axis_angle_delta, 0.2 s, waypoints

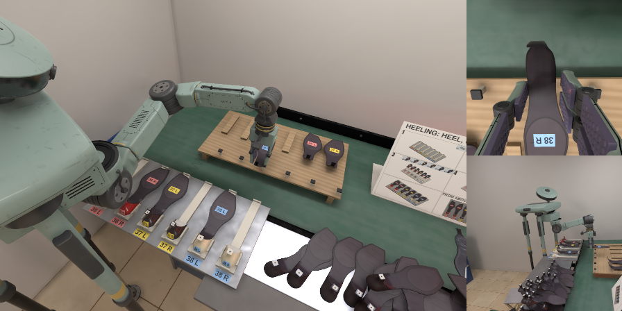R 698 -183 137, 1 0 -100, -31 95 0, 37. Base. Camera 145 -527 783, 54 46 -70, 68 -74 3

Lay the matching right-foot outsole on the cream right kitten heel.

position: -4.9 -2.7 0.0; rotation: -0.30 0.95 -0.11 0.5; gripper: 2.8
base: 0.0 0.0 0.0
